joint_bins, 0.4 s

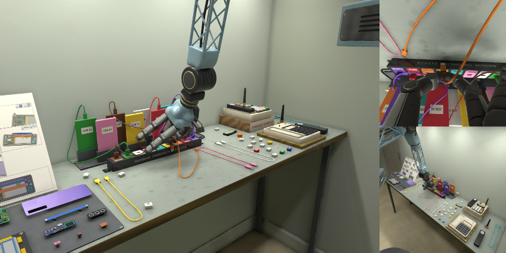R joints -56 67 -6 99 16 -17 -86, 576 565 887, 43 29 -86, -56 83 0, 1, tips 0 -11 176, 30 126 156, 0 13 179, -30 129 153. Torso joints 769. Base. Camera -398 589 1231, 95 -9 -29, -9 -100 0

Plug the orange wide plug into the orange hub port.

126 119 126 132 129 141 128 0 128 128 128 128 128 128 128 128 128 128 128 128 128 128 128 128
